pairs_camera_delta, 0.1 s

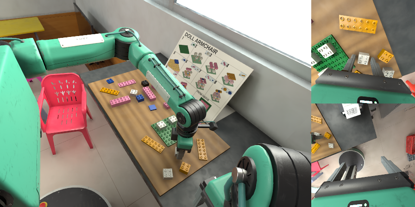R 108 229 316, -8 72 69, 39 66 -64, 110. L 93 179 708, -7 72 69, -10 69 -72, 48. Base. Camera 642, 8 -72 -69

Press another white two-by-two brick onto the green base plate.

R: position x=+0 y=+0 z=+0 rotation rx=+0.0 ry=+0.1 rz=-0.1 | L: position x=+0 y=+1 z=+1 | base forward=+0 left=+0 turn_left=+0.0
